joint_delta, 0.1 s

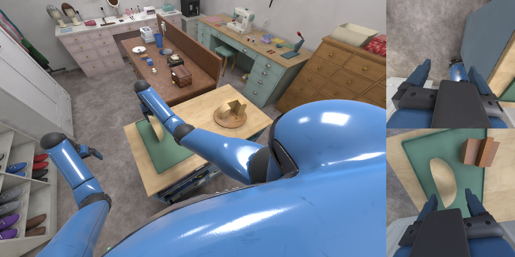R joints -16 49 59 0 -108 12, 665 -49 149, -1 -1 -100, 6 -100 1, 69. L joints 16 29 85 0 -113 -16, 575 355 91, 0 0 -100, 0 -100 0, 94. Torso joints 718. Base. Camera 95 -32 772, 51 -26 -82, -45 -89 0

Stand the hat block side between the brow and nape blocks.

R494501494502507507500 B500500500
